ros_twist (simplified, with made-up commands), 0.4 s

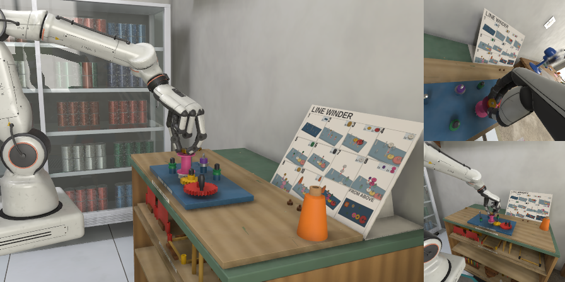R 471 -196 141, 0 0 -100, 57 -82 0, 19, tips 18 46 176, 34 86 178, 8 86 177, -15 61 79, -31 60 72. Base. Camera -91 -1173 389, 55 81 -20, 83 -56 2

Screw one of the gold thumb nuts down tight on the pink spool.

twist: {linear: {x: 0.003, y: -0.001, z: 0.001}, angular: {x: -0.02, y: -0.01, z: -1.09}}
gripper: {position: 0.002}
thumb: {thumb_x: 0.003, thumb_y: 0.002, thumb_z: -0.001}
index: {index_x: 0.000, index_y: 0.000, index_z: 0.000}
middle: {middle_x: 0.000, middle_y: 0.000, middle_z: 0.000}
ring: {ring_x: 0.000, ring_y: 0.000, ring_z: 0.000}
little: {little_x: 0.000, little_y: 0.000, little_z: 0.000}
cmd_vel: {linear: {x: 0.000, y: 0.000}, angular: {z: 0.000}}
